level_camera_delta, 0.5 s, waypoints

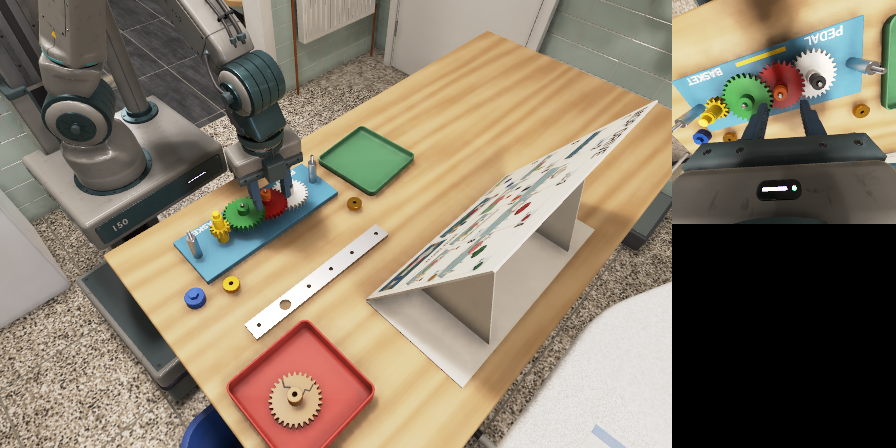R -105 546 500, 1 100 1, 85 -1 53, 44. Base. Camera 617, 1 78 63, 100 -1 0

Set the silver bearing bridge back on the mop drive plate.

R550502432499381499500 B500500500
